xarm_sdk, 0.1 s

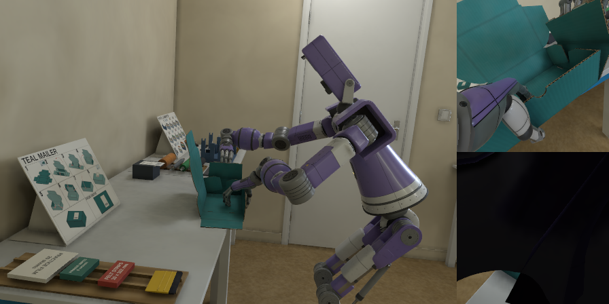R 581 -193 892, -5 46 -89, -11 88 46, 65, tips 15 6 124, 21 86 125, 4 86 125, -13 87 121. L 501 29 794, 10 -14 -99, -99 2 -10, 61, tips 15 -11 124, 21 -84 125, 4 -91 125, -12 -78 121. Base. Camera 348 1611 1314, 13 -97 -19, -99 -14 6
right.set_servo_cartesian([580.7, -193.1, 891.8, 152.7, 0.3, -172.7])
right.set_gripper_position(576)
right.move_thumb(15.1, 6.4, 124.4)
right.move_index(21.3, 86.5, 125.0)
right.move_middle(3.7, 86.4, 125.2)
right.move_ring(-12.6, 87.4, 121.4)
left.set_servo_cartesian([500.7, 29.3, 794.1, -173.9, -7.8, -92.2])
left.set_gripper_position(541)
left.move_thumb(15.2, -11.2, 124.4)
left.move_index(20.8, -83.5, 125.4)
left.move_middle(3.8, -91.0, 124.7)
left.move_ring(-12.0, -77.6, 121.1)
base.move(0.0, 0.0, 0.0)

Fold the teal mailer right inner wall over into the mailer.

right.set_servo_cartesian([581.1, -191.0, 891.8, 153.1, 0.2, -172.7])
right.set_gripper_position(578)
right.move_thumb(15.5, 6.6, 124.3)
right.move_index(21.3, 86.6, 125.0)
right.move_middle(3.8, 86.4, 125.2)
left.set_servo_cartesian([497.3, 29.4, 785.9, -175.8, -8.0, -92.0])
left.set_gripper_position(505)
left.move_thumb(15.1, -11.9, 124.4)
left.move_index(20.9, -83.8, 125.5)
left.move_middle(4.0, -83.2, 125.5)
left.move_ring(-12.1, -78.0, 121.2)
base.move(0.1, 0.1, 0.0)
